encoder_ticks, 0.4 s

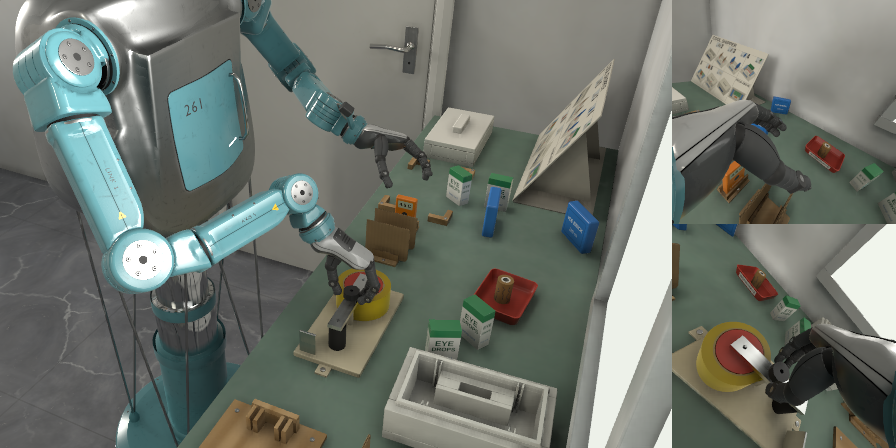R joints 35 21 -64 104 6 -80 60, 437 -54 90, 0 -1 -100, 100 10 0, 32, tips 16 22 124, 25 68 126, 7 70 126. L joints 2 47 -36 130 -20 -63 135, 443 222 193, 65 -50 -57, -61 -79 0, 79, tips 15 0 125, 21 -94 126, 4 -94 126. Torso joints 427. Base. Camera 774 -898 846, -33 76 -56, 91 41 2
2442,2285,1322,3227,2112,1140,2730,32,16,22,124,25,68,126,7,70,126,2069,2584,1641,3526,1825,1329,3579,79,15,0,125,21,-94,126,4,-94,126,427,0,0,2048

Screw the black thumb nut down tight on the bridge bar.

2599,2415,1218,3151,2618,1487,2104,32,16,22,124,24,68,125,7,71,125,2069,2584,1642,3526,1825,1329,3579,79,15,0,125,21,-94,126,4,-94,126,427,0,0,2048
